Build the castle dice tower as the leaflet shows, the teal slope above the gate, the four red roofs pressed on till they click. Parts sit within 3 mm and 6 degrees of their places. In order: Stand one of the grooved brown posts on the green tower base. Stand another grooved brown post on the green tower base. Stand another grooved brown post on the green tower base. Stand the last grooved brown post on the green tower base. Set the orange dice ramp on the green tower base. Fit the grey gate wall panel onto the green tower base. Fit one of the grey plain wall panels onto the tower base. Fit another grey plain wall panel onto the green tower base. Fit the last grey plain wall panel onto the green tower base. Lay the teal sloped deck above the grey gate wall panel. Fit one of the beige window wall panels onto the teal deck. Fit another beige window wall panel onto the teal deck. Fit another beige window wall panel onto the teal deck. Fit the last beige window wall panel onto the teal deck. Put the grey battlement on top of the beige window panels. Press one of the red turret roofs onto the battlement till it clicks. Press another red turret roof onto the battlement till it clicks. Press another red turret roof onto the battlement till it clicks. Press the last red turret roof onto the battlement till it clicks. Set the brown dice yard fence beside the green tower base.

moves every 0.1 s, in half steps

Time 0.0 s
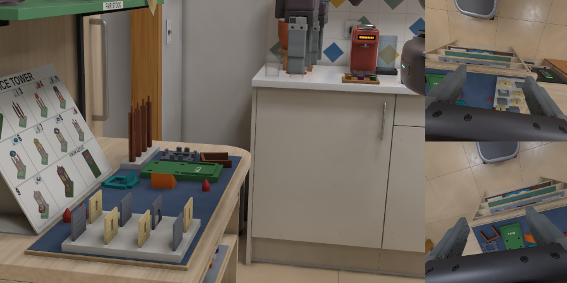C514 R553540604500600500476500403094e598429611 L537536530501600500475500403094e582425526

R503498501 L503498501
B504498501
B513494503
B526488505
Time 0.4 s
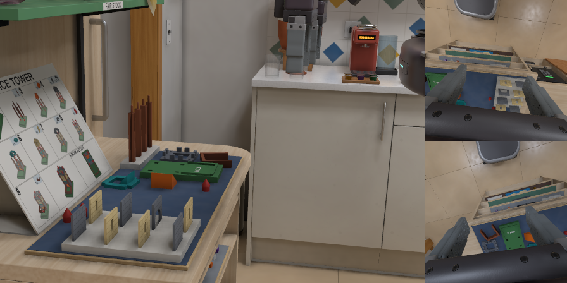C514 R552539605499600501476501403094e596429612 L536535530500600500476500403094e580425528

B539483508
B549479510
B556476511
B558475512
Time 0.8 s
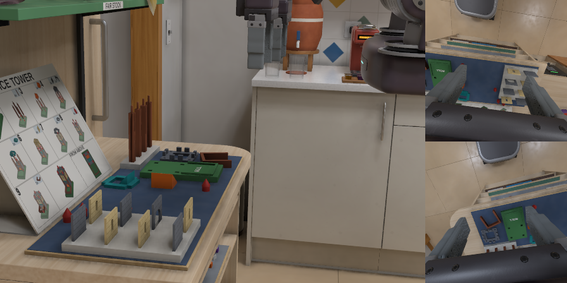C514 R531540618500600500479500402094e578430624 L517536543501600500478500402094e565425539

B557476512
B552478511
B543481508
B532486506
